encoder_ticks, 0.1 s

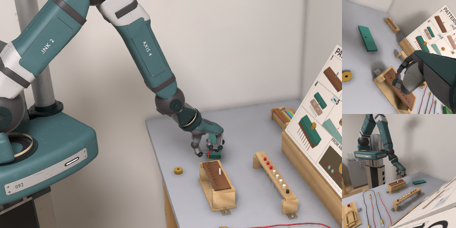R joints -71 40 119 -16 0, 212 499 95, 0 0 -100, 31 95 0, 0, tips 18 36 106, 19 55 107, 6 45 65. Torso joints 751. Base. Camera 1064 -379 837, -67 59 -44, 68 73 -6
1235,2501,3405,1863,2044,0,18,36,106,19,55,107,6,45,65,751,0,0,2048

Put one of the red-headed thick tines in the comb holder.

1235,2506,3409,1854,2048,0,19,40,105,20,50,105,6,45,63,751,0,0,2048
